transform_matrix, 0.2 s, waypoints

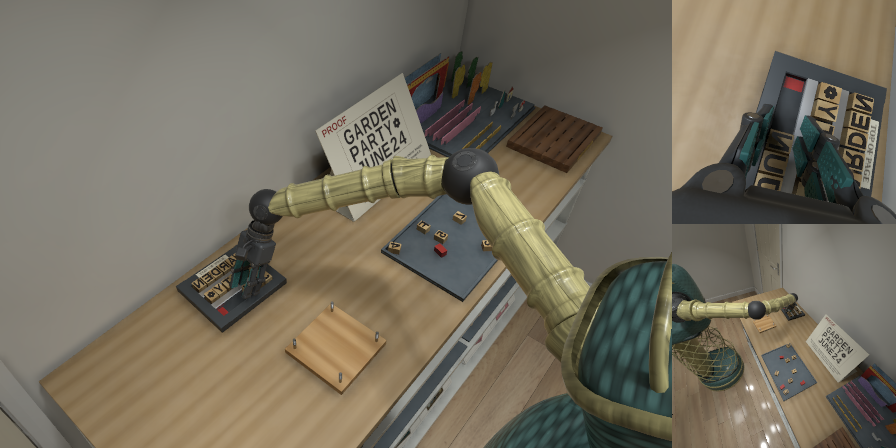R 906 -109 52, -1 42 -91, 100 4 0, 38. Base. Camera 124 343 1149, 50 -50 -71, -70 -71 1
matrix: -0.033 0.999 -0.013 0.906 0.905 0.035 0.424 -0.109 0.425 0.002 -0.905 0.052; gripper: 0.038
base: 0.000 0.000 0.000

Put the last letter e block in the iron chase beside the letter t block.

matrix: -0.033 0.999 -0.011 0.906 0.905 0.035 0.425 -0.109 0.425 0.004 -0.905 0.056
